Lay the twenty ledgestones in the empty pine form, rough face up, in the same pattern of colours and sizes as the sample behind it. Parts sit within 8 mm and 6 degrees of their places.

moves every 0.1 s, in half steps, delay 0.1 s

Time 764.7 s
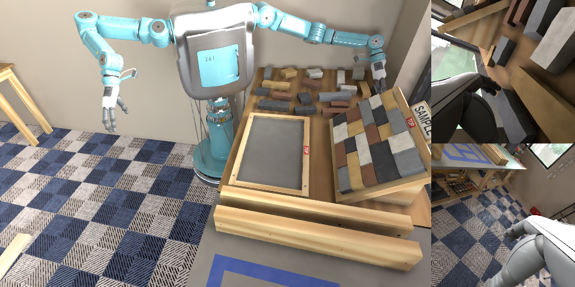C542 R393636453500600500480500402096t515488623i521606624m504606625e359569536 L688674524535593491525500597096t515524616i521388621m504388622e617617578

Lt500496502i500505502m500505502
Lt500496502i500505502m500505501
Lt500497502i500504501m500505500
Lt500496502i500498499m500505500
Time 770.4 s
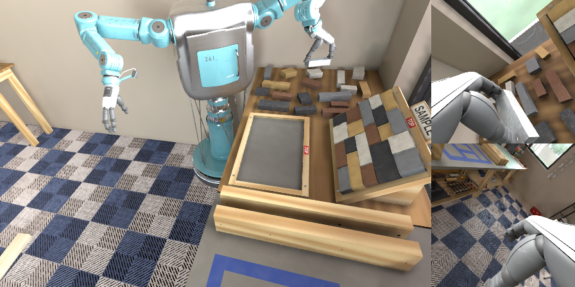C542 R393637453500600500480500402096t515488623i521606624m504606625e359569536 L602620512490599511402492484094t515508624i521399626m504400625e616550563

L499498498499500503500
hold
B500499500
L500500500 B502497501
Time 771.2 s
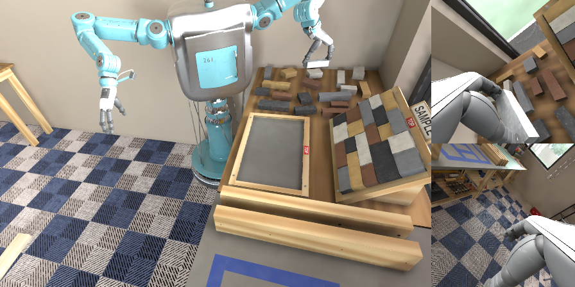C542 R391636449500600500480500402096t515488623i521606624m504606625e357569533 L599620509489599510402490483094t515508624i521399626m504400625e614550561

Lt500469503i499514503 B519477505
B523473506
B526469507
B529465508
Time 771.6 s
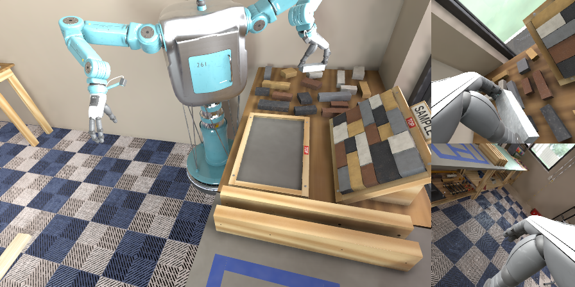C542 R384636436500600500482500402096t515488623i521606624m504606625e349569521 L592620500488599510402490481094t515508624i521398625m504400625e606550553

B531462509
B533460509
B536457510
B539454510
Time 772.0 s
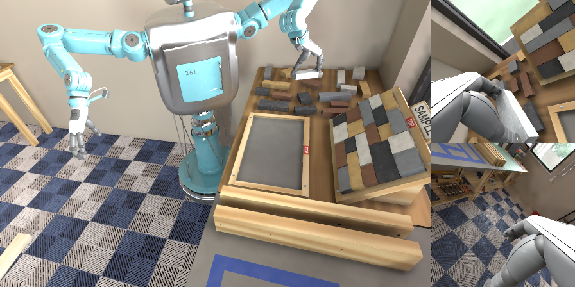C542 R375636416500600500485500401096t515488623i521606624m504606625e338569500 L580620485488599510403491479094t515508624i521398625m504400625e594550539

B540452511
B542450511
B544448512
B545446512
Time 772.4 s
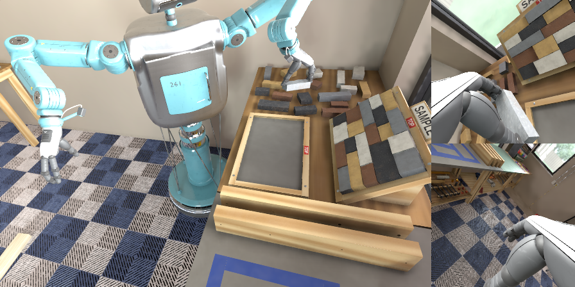C542 R365636393500600500487500401096t515488623i521606624m504606625e324569473 L569620468488599510403491476094t515508624i521398625m504400625e579550521

B545445512
B546444513
B547444513
B548444513
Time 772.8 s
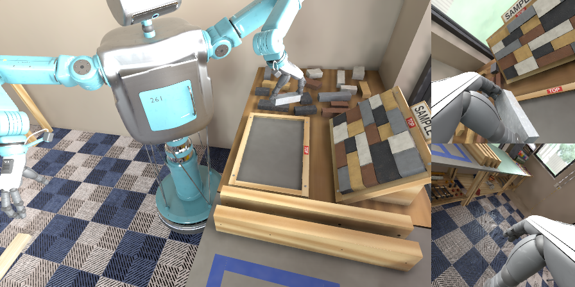C542 R352636359500600500492500400096t515488623i521606624m504606625e310569442 L552620443488599509405491472094t515508624i521398625m504400625e562550499

B548444512
B547444513
B546444513
B545445512
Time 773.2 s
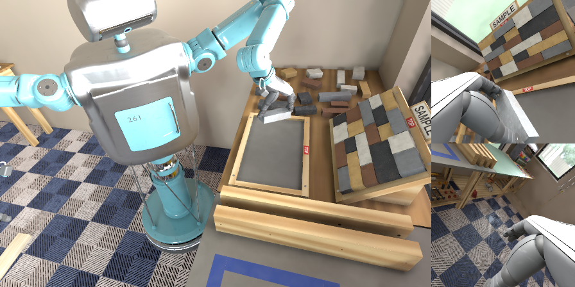C542 R341636328500600500496500400096t515488623i521606624m504606625e296569409 L538620420487599509406491468094t515508624i521398625m504400625e546550476

B545447512
B544448512
Lt500470503m500517500 B542450511
B540452510
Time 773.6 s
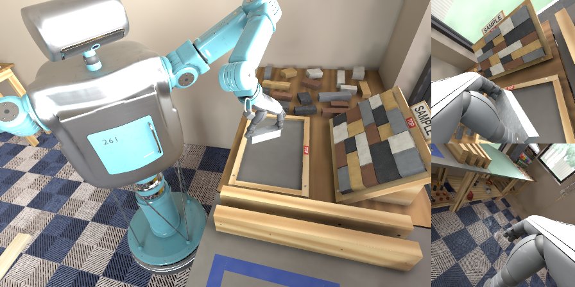C542 R332636298500600500499500400096t515488623i521606624m504606625e284569377 L526620397487599508407491464094t515508624i521398625m504400625e531550453

B538455510
B535457510
B533460509
B531463509
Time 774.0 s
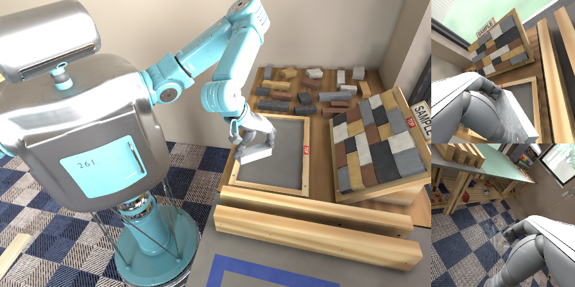C542 R326636273500600500502500400096t515488623i521606624m504606625e274569350 L516620378487599508408491462094t515508624i521398625m504400625e519550433

B528466508
B525470507
B522473506
L501498502 B519477505
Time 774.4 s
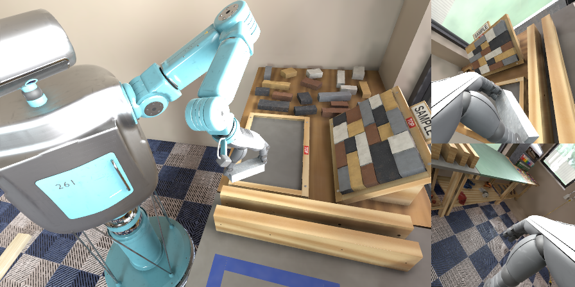C542 R321637254500600500505500400096t515488623i521606624m504606625e268569329 L509620363487599507409491459094t515508624i521398625m504400625e511550419

B516481504
B512485503
B509489502
B505494502
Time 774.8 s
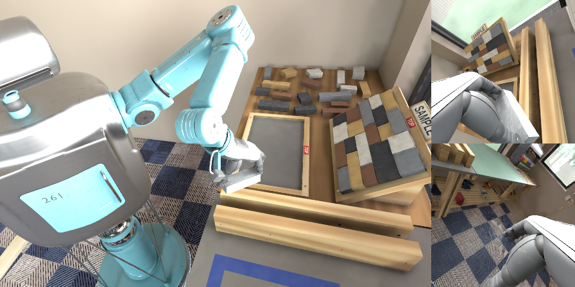C542 R319637244500600500506500400096t515488623i521606624m504606625e265569317 L506620355486599507410491458094t515508624i521398625m504400625e506550410

B502498501
hold
hold
hold
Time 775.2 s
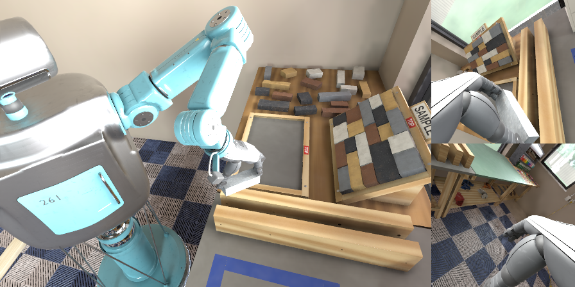C542 R319636243500600500506500400096t515488623i521606624m504606625e264569315 L505620355486599507410491458094t515508624i521398625m504400625e505550408

hold
L509508520501494502500e498504517
L522518543504486503500e496508534
L531530567504478503500e492512551
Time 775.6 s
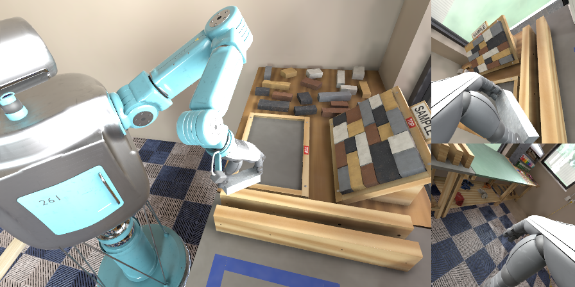C542 R319636243500600500506500400096t515488623i521606624m504606625e264569315 L506621357485599508411490456094t515508624i521398625m504400625e505550410

L534540582505472504500t499470503i500514503m501518501e486508556
L534546589507468505500e482502554
L530548591507468505500e481502543
L526548587509466504500
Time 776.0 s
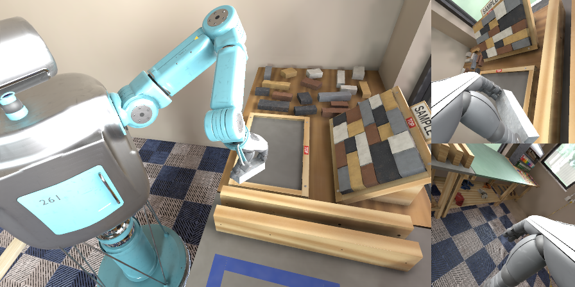C542 R319636243500600500506500400096t515488623i521606624m504606625e264569315 L513630374480598508422489438094t515508624i521398625m504400626e503552421

L519548583512464505500
L512550578512466505500
L505552570512466505500
L497562564512466505500
